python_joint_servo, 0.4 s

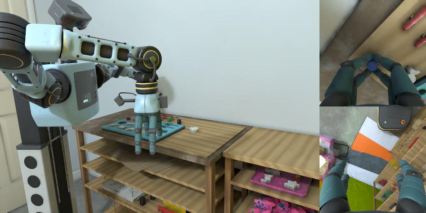R joints -27 122 30 113 117 -78 -54, 412 -293 213, 0 0 -100, 0 100 0, 112, tips 19 -66 131, 19 66 131, -19 66 131, -19 -66 131. L joints 32 99 -69 52 -60 67 -126, 222 759 37, 0 0 -100, 26 -97 0, 0, tips 18 6 132, 19 -8 132, -19 -8 131, -19 8 131. Torso joints 659. Base. Camera 536 -926 452, -14 97 -22, 99 13 -4
right.servo_j([-0.470, 2.134, 0.517, 1.978, 2.036, -1.363, -0.942])
right.gripper.move(0.112)
right.move_thumb(0.019, -0.066, 0.131)
right.move_index(0.019, 0.066, 0.131)
right.move_middle(-0.019, 0.066, 0.131)
right.move_ring(-0.019, -0.066, 0.131)
left.servo_j([0.559, 1.721, -1.202, 0.903, -1.054, 1.175, -2.202])
left.gripper.move(0.000)
left.move_thumb(0.018, 0.006, 0.132)
left.move_index(0.019, -0.008, 0.132)
left.move_middle(-0.019, -0.008, 0.131)
left.move_ring(-0.019, 0.008, 0.131)
torso.move(0.659)
base.move(0.000, 0.000, 0.000)

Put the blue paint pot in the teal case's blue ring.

right.servo_j([-0.469, 2.132, 0.517, 1.979, 2.035, -1.363, -0.943])
left.servo_j([0.564, 1.776, -1.178, 0.963, -1.065, 1.201, -2.176])
left.move_thumb(0.019, -0.004, 0.127)
left.move_index(0.019, 0.006, 0.125)
left.move_middle(-0.019, 0.006, 0.125)
left.move_ring(-0.019, -0.006, 0.125)
